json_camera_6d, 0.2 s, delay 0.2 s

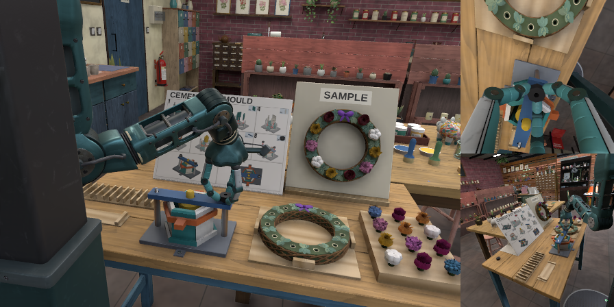R -13 103 803, -4 93 37, -45 31 -84, 22, tips 0 -21 151, 17 10 151, -15 9 151. Base. Camera 520, 4 -93 -37
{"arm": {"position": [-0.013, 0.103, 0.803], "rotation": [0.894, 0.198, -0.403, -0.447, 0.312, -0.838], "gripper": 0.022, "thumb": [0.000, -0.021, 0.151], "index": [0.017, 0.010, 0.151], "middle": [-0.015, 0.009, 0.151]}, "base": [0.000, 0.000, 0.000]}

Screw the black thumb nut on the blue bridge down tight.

{"arm": {"position": [-0.013, 0.103, 0.803], "rotation": [0.894, 0.198, -0.403, -0.447, 0.312, -0.838], "gripper": 0.007, "thumb": [0.000, 0.003, 0.138], "index": [-0.011, -0.007, 0.132], "middle": [0.011, -0.007, 0.132]}, "base": [0.000, 0.000, -0.001]}
